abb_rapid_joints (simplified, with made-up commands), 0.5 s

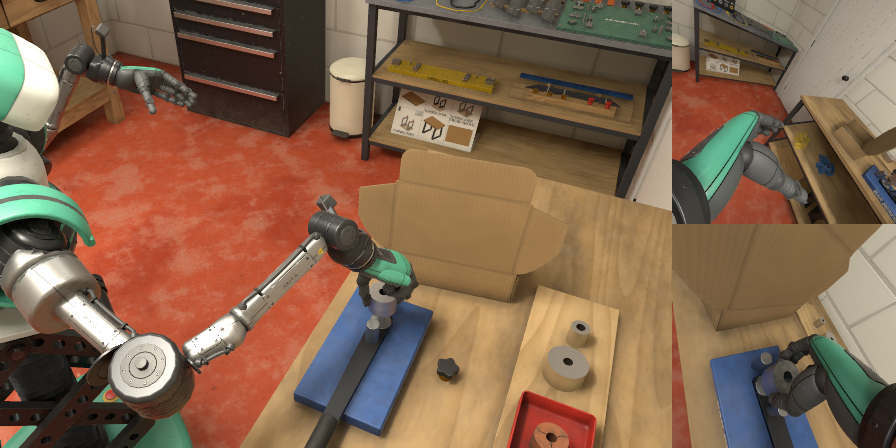R joints 63 72 -41 94 62 -73 31, 577 -442 105, -1 0 -100, 97 -24 -1, 41, tips 15 15 124, 26 70 126, 6 72 125, -10 42 56, -22 41 51. L joints 10 37 30 144 70 -82 77, 427 217 222, 28 -85 -45, -91 -38 14, 96, tips 15 12 123, 21 -106 124, 4 -106 125, -13 -107 122, -28 -104 102. Torso joints 207. Base. Camera 123 -1014 891, 40 65 -65, 86 -51 1
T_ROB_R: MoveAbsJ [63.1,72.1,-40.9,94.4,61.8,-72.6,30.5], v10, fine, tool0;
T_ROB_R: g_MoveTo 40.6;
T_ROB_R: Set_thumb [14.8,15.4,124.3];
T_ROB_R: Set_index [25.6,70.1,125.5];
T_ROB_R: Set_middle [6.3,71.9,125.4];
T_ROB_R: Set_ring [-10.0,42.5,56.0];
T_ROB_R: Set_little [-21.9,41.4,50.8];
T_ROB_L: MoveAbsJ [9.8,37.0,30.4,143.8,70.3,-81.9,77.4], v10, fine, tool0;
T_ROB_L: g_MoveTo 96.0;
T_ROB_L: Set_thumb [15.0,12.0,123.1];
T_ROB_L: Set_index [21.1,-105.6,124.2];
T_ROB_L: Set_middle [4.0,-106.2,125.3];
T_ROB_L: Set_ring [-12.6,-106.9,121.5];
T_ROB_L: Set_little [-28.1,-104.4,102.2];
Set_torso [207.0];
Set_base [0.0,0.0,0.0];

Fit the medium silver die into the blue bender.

T_ROB_R: MoveAbsJ [62.2,72.4,-41.0,94.7,61.6,-71.7,31.0], v20, fine, tool0;
T_ROB_R: g_MoveTo 26.0;
T_ROB_R: Set_thumb [20.2,60.4,107.3];
T_ROB_R: Set_index [21.1,47.2,117.7];
T_ROB_R: Set_middle [4.9,48.8,116.1];
T_ROB_R: Set_ring [-10.1,42.7,55.9];
T_ROB_R: Set_little [-21.4,41.5,51.1];
T_ROB_L: MoveAbsJ [9.6,36.9,30.6,143.8,70.4,-81.9,77.3], v10, fine, tool0;
Set_base [0.2,0.1,0.0];
